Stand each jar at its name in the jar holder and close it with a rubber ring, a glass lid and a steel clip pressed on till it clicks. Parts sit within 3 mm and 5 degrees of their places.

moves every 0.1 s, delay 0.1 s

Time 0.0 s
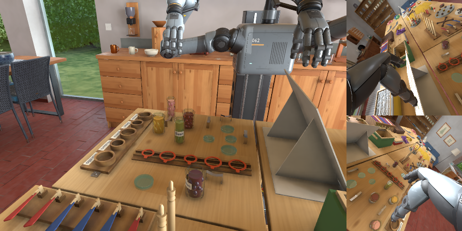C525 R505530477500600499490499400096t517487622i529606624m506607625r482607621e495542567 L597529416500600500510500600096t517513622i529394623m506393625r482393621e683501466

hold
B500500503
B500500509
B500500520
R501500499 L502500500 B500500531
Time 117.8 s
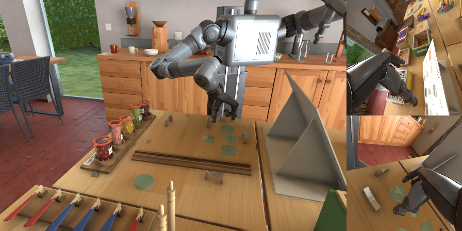C525 R556601460499600501598501519051t517501624i528592625m506543575r487540566e486561525 L621518421501600500475500597096t517513622i529394623m506393625r482393621e685490497

R505507500
hold
hold
R500500501500500500500
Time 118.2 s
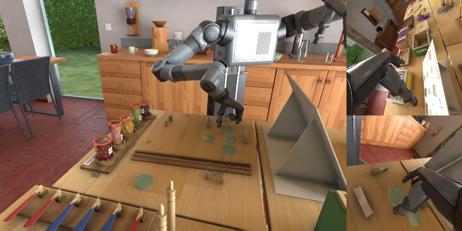C525 R560605459500600500597501524051t517501624i528592625m506543575r487540566e488563523 L621518421501600500476500597096t517513622i529394623m506393625r482393621e685490497

hold
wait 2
R500503500t500503500i500497500
R499507500
R499511500t500503500i500497500
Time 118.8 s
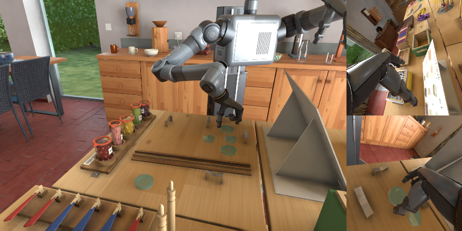C525 R560606460499600500597501524048t517502624i528591625m506543575r487540566e488563523 L621518421501600500476500597096t517513622i529394623m506393625r482393621e685490497

R500512500t500503500i500497500
R500510500t500503500i500497500
R500506500t500503500i500497500
R500503501t500503500i500497500
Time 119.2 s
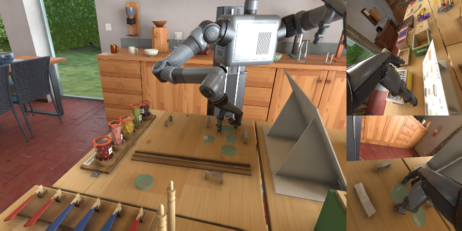C525 R560610459500600500597501524043t517506624i527587625m506543575r487540566e489564524 L621518421501600500476500597096t517513622i529394623m506393625r482393621e685490497

Ri500497500
Rt500502500i500496500
R500501500t500502500
Ri500496500
Rt500502500i500496500
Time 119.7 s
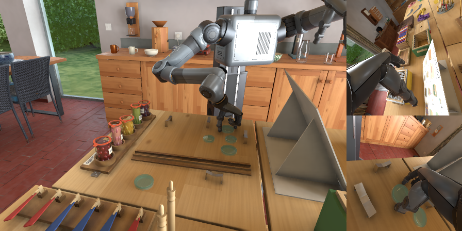C525 R560611460500600500597500524039t517508624i527584625m506543575r487540566e489564524 L621518421501600500476500597096t517513622i529394623m506393625r482393621e685490497

hold
R499500500t500502500i500496500
R499495500t500503500i500496500
R498488500i500496500
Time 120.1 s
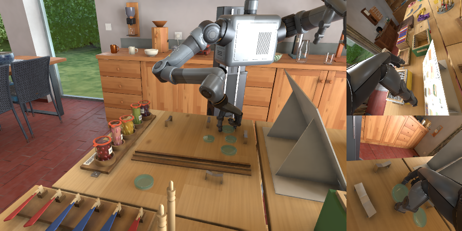C525 R560611460500600500597500524036t517510624i527581625m506543575r487540566e489564524 L621518421501600500476500597096t517513622i529394623m506393625r482393621e685490497

R489478503500501500500t500501500i500498500
R478473506500503500500t500506500i500493499m500500498r500500498
R465476510500506500500t500510499i499489498m500500497r500500497
R455481513500509500500t500511499m500500497r500500497
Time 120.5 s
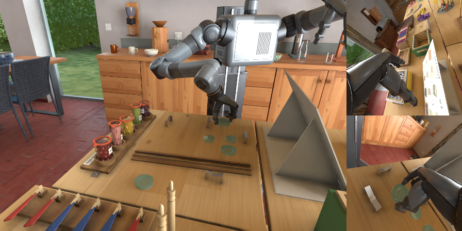C525 R553601461500600499598500521035t517510624i527580625m506544574r487540565e486560527 L621518421500600500476500597096t517513622i529394623m506393625r482393621e685490497

R450485514500510500500t501513499i499488499m500500497r500500497
R450486514501511500500t502513499m500500497r500500497
R449487513501512500500m500500497r500500497
R450487513500512501500i499488498m500500497r500500497
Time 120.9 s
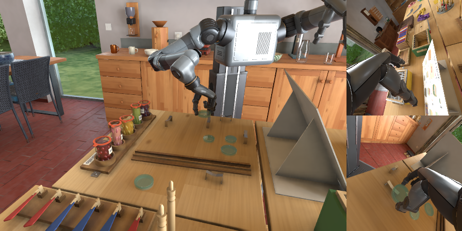C525 R532594468500600500600500505034t516511624i526579625m506544570r487540561e482555545 L621518421501600500476500597096t517513622i529394623m506393625r482393621e685490497

R449487514500513501500
R449487514501513500500m500500497r500501498
R449487513501513500500
R449487513501513501500
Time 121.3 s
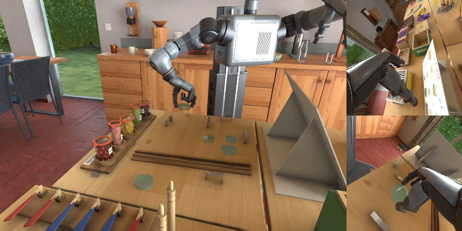C525 R510588474500600499599500486034t516511624i526579625m506544566r487541558e484553560 L621518421500600500476500597096t517513622i529394623m506393625r482393621e685490497

R449487513500512501500t503512499m500501498r500501498
R449487513500512500500
R449487514501511500500
R450488514501510500500
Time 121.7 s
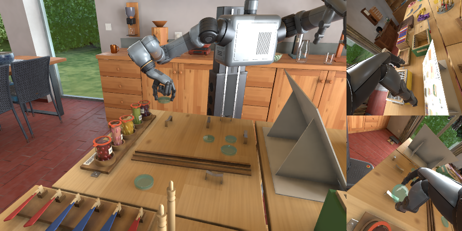C525 R487582481500600499595500468034t517511624i526579625m506545564r487542556e487551568 L621518421500600500476500597096t517513622i529394623m506393625r482393621e685490497

R453491513500509501500
R459496511500507501500
R472503507
R486508504
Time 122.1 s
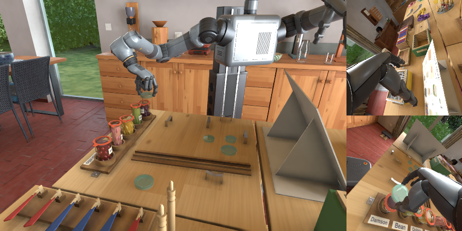C525 R468579486500600499590500457034t517511624i526579625m506545564r486542556e486549569 L621518421501600500476500597096t517513622i529394623m506393625r482393621e685490497

R495507501
hold
R501500500500501500500
hold
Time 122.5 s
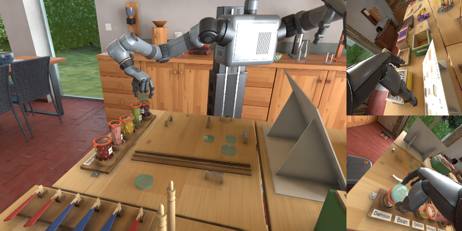C525 R466582487500600500590500457034t517511624i526579625m506545564r486542556e486549569 L621518421501600500476500597096t517513622i529394623m506393625r482393621e685490497

hold
hold
R500506500
R501512500
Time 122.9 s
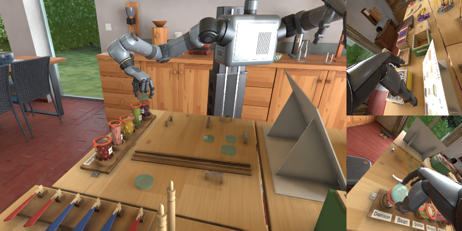C525 R466582487500600499590500456034t517511624i526579625m506545564r486542556e486550569 L621518421501600500476500597096t517513622i529394623m506393625r482393621e685490497

R501513500
R500510500
R500505500500500501500
hold
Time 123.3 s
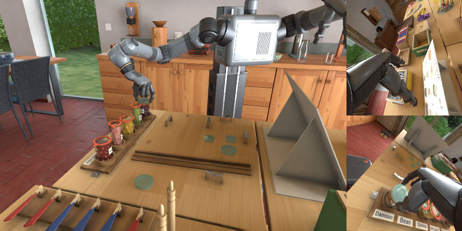C525 R466587487500600500590500456034t517511624i526579625m506545564r486542556e487551569 L621518421501600500476500597096t517513622i529394623m506393625r482393621e685490497

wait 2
Rt501506500i500494500
Rt501500500i500499500
Rt500499500i500501500
R500498500t500499500i500501500
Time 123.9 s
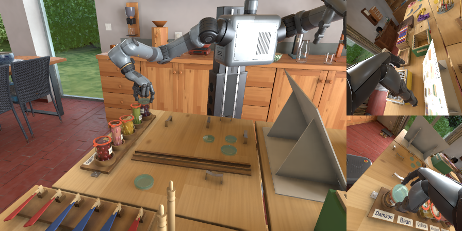C525 R467587487499600500590500456036t517509624i527580625m506545564r486542556e487551569 L621518421501600500476500597096t517513622i529394623m506393625r482393621e685490497

R500493500t500498500i500502500
R501486499t500497500i500503500
R509478495t500494500i501507500m500499504r500499504
R519475488t500497500m500500506r500499505e494492496
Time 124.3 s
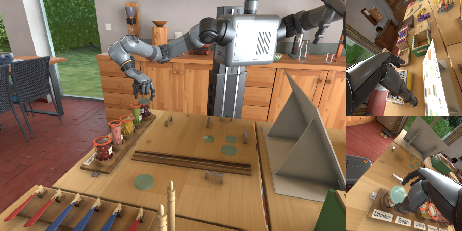C525 R467583486499600500590500456040t517507624i527583625m506545564r487542556e487550569 L621518421501600500476500597096t517513622i529394623m506393625r482393621e685490497

R531487480m500500506r500499505
R540503474500501500500m500500506r500499506
R543513471500502499500m500500505r500499505
R542516471500502499500r500500504
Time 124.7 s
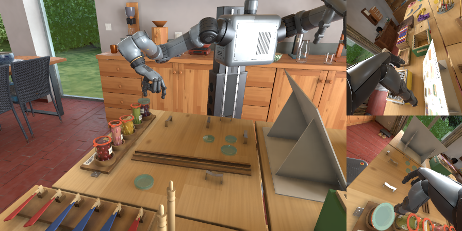C525 R481580477499600500589501455045t517504624i527588625m506544572r487540564e485550567 L621518421501600500476500597096t517513622i529394623m506393625r482393621e685490497

R542517472500502500500m500500502
R543517473499502500500r500500501
R544518472499502500500
R543518472499502500500
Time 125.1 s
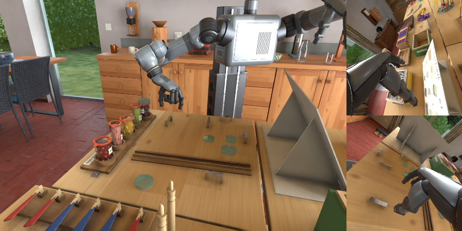C525 R499587464499600501588501452045t517504624i527588625m506544575r487540567e484553560 L621518421501600500476500597096t517513622i529394623m506393625r482393621e685490497

R542518472499502500500
R543518472499502499500
R543518472
R542517472499502500500
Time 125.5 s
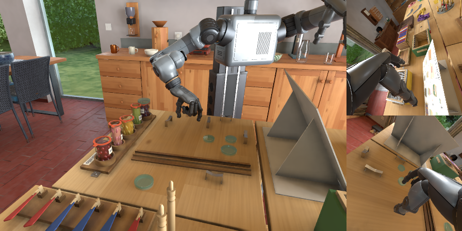C525 R518595452500600501587501450045t517504624i527588625m506544575r487540567e484556550 L621518421501600500476500597096t517513622i529394623m506393625r482393621e685490497

R538517474
R534516477
R524514484499501500500
R513511491
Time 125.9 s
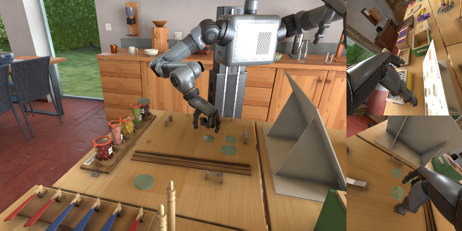C525 R533602441499600501586501449045t517504624i527588625m506544575r487540567e485560536 L621518421501600500475500597096t517513622i529394623m506393625r482393621e685490497

R505507496
hold
hold
R500500500
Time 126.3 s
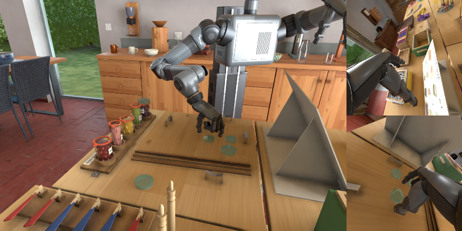C525 R535605439499600500586501448045t517504624i527588625m506544575r487540567e486562533 L621518421501600500476500597096t517513622i529394623m506393625r482393621e685490497

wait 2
R500504501t500504500i500495500
R500508501
R500511500i500495500
R500511500t500503500i500495500
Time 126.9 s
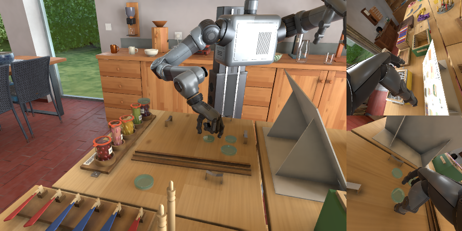C525 R535606440499600500586500448040t517507624i527584625m506544575r487540567e486562534 L621518421501600500476500597096t517513622i529394623m506393625r482393621e685490497

R501509500i500495500
R500507500t500503500i500495500
Rt500503500i500495500
Rt499503500i499495500
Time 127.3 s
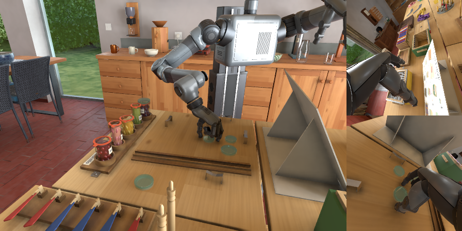C525 R536611439499600500586500448035t517510624i526578625m506544575r487540567e487563534 L621518421501600500476500597096t517513622i529394623m506393625r482393621e685490497

Rt499503500i499495500
Rt500504500i500495500
Rt500504500i499494500
Rt501500500i500497500
Rt500504500i499495499m500500499r500500499
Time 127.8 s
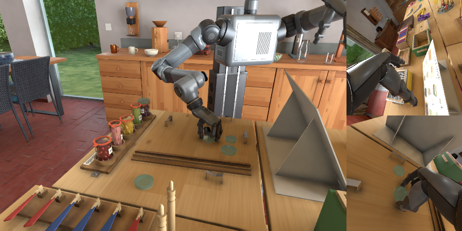C525 R536610439500600500586500448028t517514624i526574625m506544575r487540567e487563534 L621518421501600500476500597096t517513622i529394623m506393625r482393621e685490497

Rt500509499i499491498m500500497r500500497
Rt500513498i499488497
R500500500t501512498m500500497r500500497
R500495500t502513498i499487497m500500497r500500497
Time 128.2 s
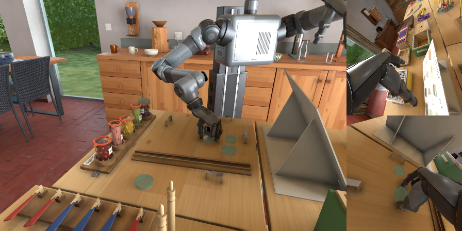C525 R536611439500600500586500448026t516515623i526572625m506544572r487540564e487563534 L621518421501600500476500597096t517513622i529394623m506393625r482393621e685490497

R499488501m500500497r500500497
R492478503m500500497r500500497
R484470505
R473468509t503513499m500500497r500501497
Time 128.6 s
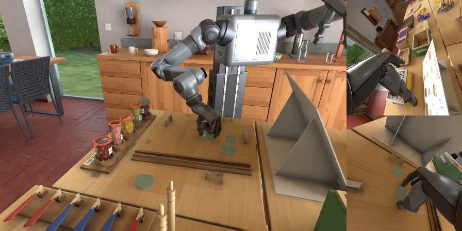C525 R534606440499600500585501448026t515516623i526572625m506544569r487540561e486561535 L621518421501600500476500597096t517513622i529394623m506393625r482393621e685490497

R463471513
R457475514m500500497r500501498
R454478515
R453481516
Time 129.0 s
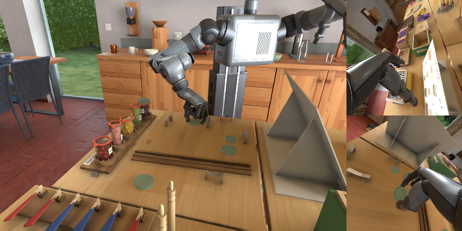C525 R519593445499600499586500448026t516515624i526572625m506544566r487541558e482556542 L621518421501600500476500597096t517513622i529394623m506393625r482393621e685490497

R452482516m500501499r500501499
R452483515
R451484515
R451485516
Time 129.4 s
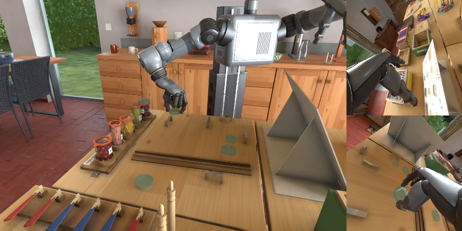C525 R499584452500600499586500448026t516515624i526572625m506545564r486542557e482553549 L621518421500600500476500597096t517513622i529394623m506393625r482393621e685490497

R452485516
R452485516
R453486515
R455490514
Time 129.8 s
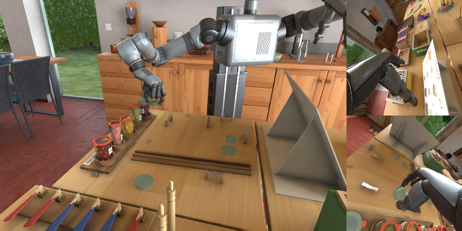C525 R478578460500600499586500448026t516515624i526572625m506545564r486542556e481551551 L621518421501600500476500597096t517513622i529394623m506393625r482393621e685490497

R461494513
R473501509
R485506505
R494506502
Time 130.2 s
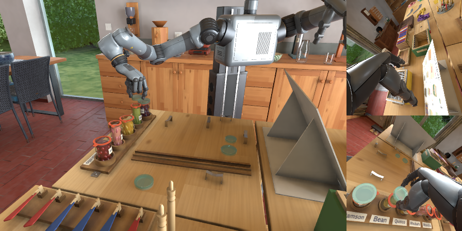C525 R462575465500600499586499448026t516515624i526572625m506545564r486542556e479548550 L621518421501600500476500597096t517513622i529394623m506393625r482393621e685490497

hold
hold
hold
hold
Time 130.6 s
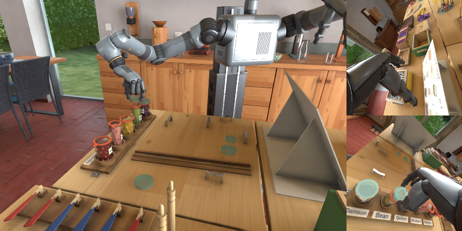C525 R460577466500600500586500448026t516515624i526572625m506545564r486542556e479548550 L621518421501600500476500597096t517513622i529394623m506393625r482393621e685490497

R501506500e500499502
R502512500e501501502
R501513500e501502501
R501510500
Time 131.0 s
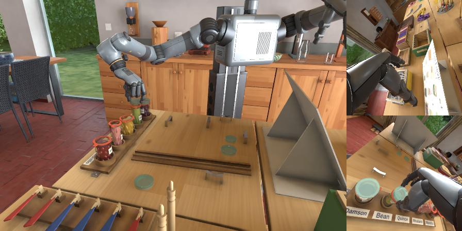C525 R461580466500600500586500448026t516515624i526572625m506545564r486542556e479548551 L621518421501600500476500597096t517513622i529394623m506393625r482393621e685490497

R500506500
hold
hold
hold
R500500500t502510499i499490498
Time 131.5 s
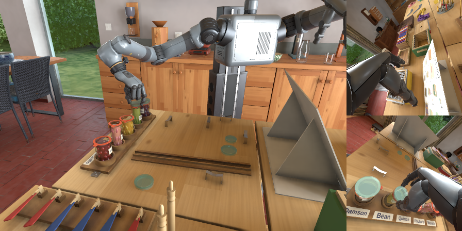C525 R461582465500600500586500448027t516515624i526572625m506545564r486542556e480549551 L621518421501600500476500597096t517513622i529394623m506393625r482393621e685490497

Rt501503500i500497500
Rt500499500i500501500
R500498500t500499500i500501500
R500492500t500498500i500502500
R503486499t500498500i500502500
R515482493t500495500i501507500m500500502r500499502
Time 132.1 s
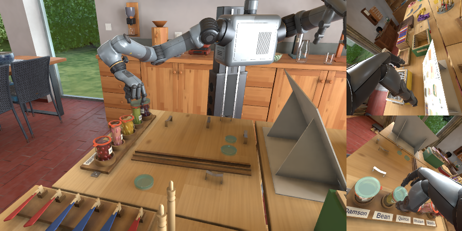C525 R461581465500600500586500448030t516513624i526574625m506545564r486542556e480548551 L621518421501600500476500597096t517513622i529394623m506393625r482393621e685490497

R529482486t500491500i501512500m500499505r500499505
R540491480t500487500i501515500m500498507r500499505
R546503477t501491500m500499507r500499506
R548511476t501496500m500500505r500499505
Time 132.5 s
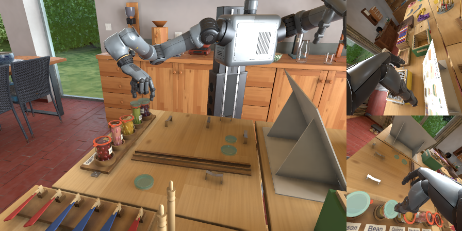C525 R472575460499600500586500448044t516504624i527586625m506544569r487541561e479548549 L621518421501600500476500597096t517513622i529394623m506393625r482393621e685490497

R548514476m500501504r500499504e501504490
R548516477e500503487
R547517477m500500501r500500501
R548518476
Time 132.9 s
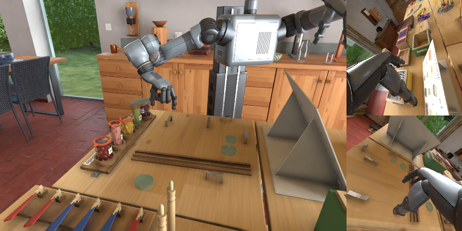C525 R492580449499600500586501448051t517500624i528591625m506544575r487540566e479550545 L621518421501600500476500597096t517513622i529394623m506393625r482393621e685490497

R548517476
R547518477
R547518477
R547518476
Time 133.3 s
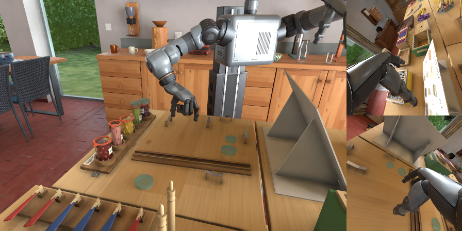C525 R513588439499600500586501448051t517500624i528591625m506544575r487540566e480552535 L621518421501600500475500597096t517513622i529394623m506393625r482393621e685490497

R547518475
R547518476
R546517476
R543517478
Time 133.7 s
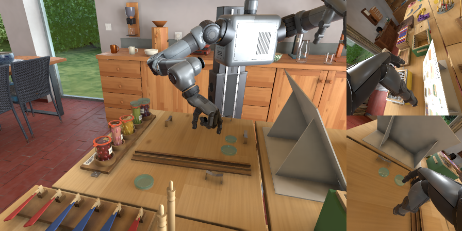C525 R533596428499600501586501448051t517500624i528591625m506544575r487540566e484555522 L621518421501600500476500597096t517513622i529394623m506393625r482393621e685490497

R538517481
R527514486
R516511492
R507507496
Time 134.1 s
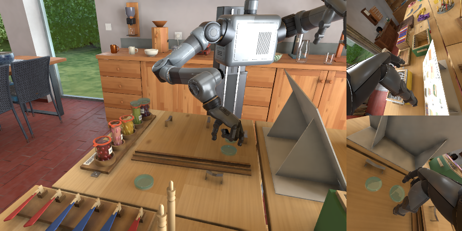C525 R549603420499600500586501448051t517500624i528591625m506544575r487540566e491560510 L621518421501600500475500597096t517513622i529394623m506393625r482393621e685490497

hold
hold
hold
hold
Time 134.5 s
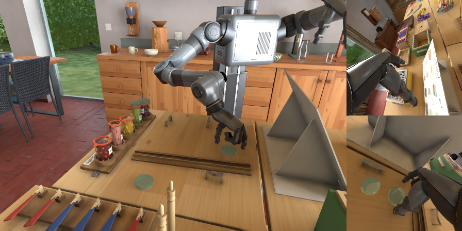C525 R551605418500600500585500448051t517500624i528591625m506544575r487540566e492561509 L621518421501600500476500597096t517513622i529394623m506393625r482393621e685490497

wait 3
R500503501t500504500i500496500
R500507501
R500511500i500496500
R500511500t500503500i500496500
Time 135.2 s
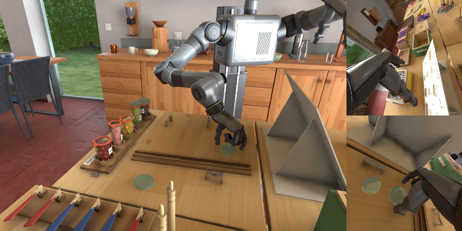C525 R551607419500600500585500448046t517503624i527588625m506544575r487540566e492562510 L621518421501600500476500597096t517513622i529394623m506393625r482393621e685490497

R500509500t500503500i500496500
R500507500t500503500i500496500
Rt500503500i500496500
Ri500496500
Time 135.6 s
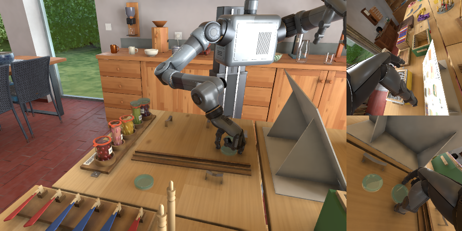C525 R551611418500600500585500448041t517506624i527583625m506544575r487540566e493563510 L621518421501600500476500597096t517513622i529394623m506393625r482393621e685490497

R500501501t500502500i500495500
Rt500502500i500496500
Rt500502500i500495500
Rt500498500
Rt500501500i500498500
R500500500t500506500i500494499m500500498r500500499
R499495500t500511499i499489498m500500497r500500497
R497488501t500511499i499489498m500500497
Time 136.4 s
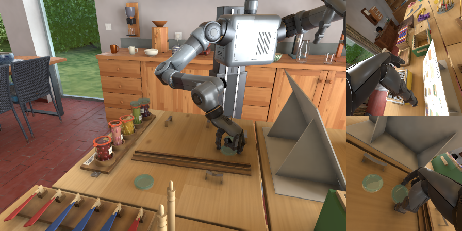C525 R551610419500600500585500448036t517508624i526579625m506544574r487540566e493563510 L621518421501600500476500597096t517513622i529394623m506393625r482393621e685490497

R485482504t501512499i499488498m500500497r500500497
R471480507t502513499i499488498m500500497r500500497
R459481510m500500497r500500497
R452483512m500500497r500500497
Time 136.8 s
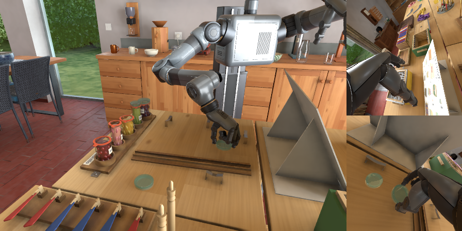C525 R544604420499600500585500448035t516510623i526577625m506544570r487540562e489560513 L621518421500600500476500597096t517513622i529394623m506393625r482393621e685490497

R450484513
R449485513m500500497r500501497
R449485512
R450485512
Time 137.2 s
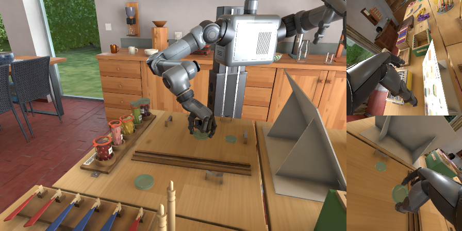C525 R523597426500600499585500448035t516510623i526578625m506544567r487541559e482553523 L621518421501600500476500597096t517513622i529394623m506393625r482393621e685490497

R449485513m500501498r500501499
R448485513
R450486512
R449486512
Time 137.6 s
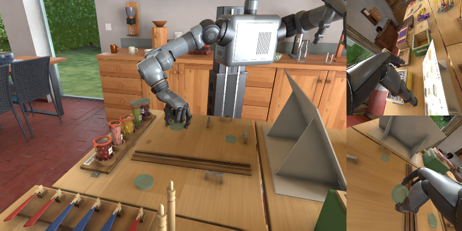C525 R501590432500600499586500448035t516510623i526578625m506545564r487542557e479549530 L621518421500600500476500597096t517513622i529394623m506393625r482393621e685490497

R449485513
R449485513
R449486513
R449486512
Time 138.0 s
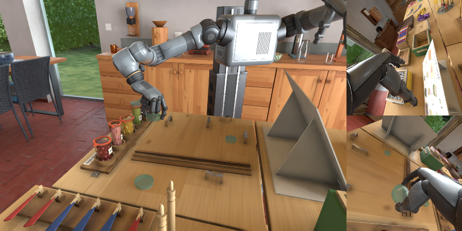C525 R479584438500600499586499448035t516510623i526578625m506545564r487542557e477546533 L621518421500600500476500597096t517513622i529394623m506393625r482393621e685490497

R453490511t503512499r500501499
R458495510
R471502507
R484506504
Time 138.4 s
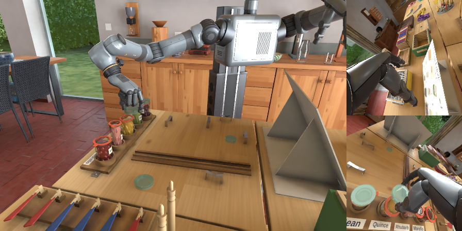C525 R459580443500600499586499448035t517510623i526577625m506545564r486543556e476542530 L621518421501600500476500597096t517513622i529394623m506393625r482393621e685490497

R494505502
hold
hold
hold
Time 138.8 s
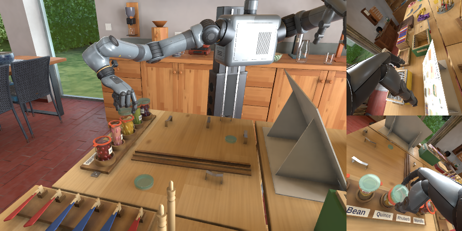C525 R454582444500600499586500448035t517509623i526577625m506545564r486543556e476542529 L621518421501600500476500597096t517513622i529394623m506393625r482393621e685490497

R500500500
hold
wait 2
R502503500
R502507499
